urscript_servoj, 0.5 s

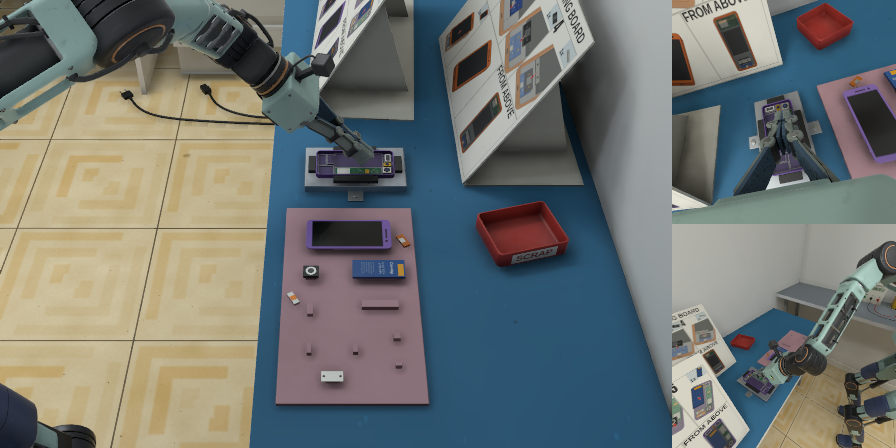R joints -18 67 39 80 -103 57 -64, 652 350 854, 67 -12 -73, -19 -98 0, 0. Torso joints 377. Camera 430 -632 1692, 13 70 -70, 98 -18 0
servoj([-0.3058, 1.1776, 0.6838, 1.3979, -1.7941, 0.9995, -1.1254])
rq_move(255)
set_torso([0.377])

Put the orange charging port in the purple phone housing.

servoj([-0.1029, 1.0643, 0.7455, 1.5294, -1.7248, 0.8409, -1.3619])
rq_move(201)
set_torso([0.376])
